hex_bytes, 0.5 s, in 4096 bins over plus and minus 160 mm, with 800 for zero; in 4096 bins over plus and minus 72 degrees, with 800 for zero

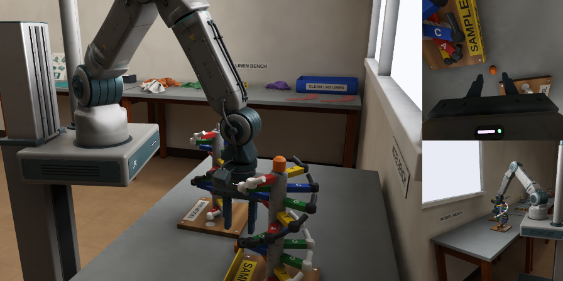R 60 408 737, 0 100 0, -92 0 39, 43. Base. Camera 1253, 0 28 96, 100 1 0

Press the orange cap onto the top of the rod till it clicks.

7E2808A4C8008008009CB800800800
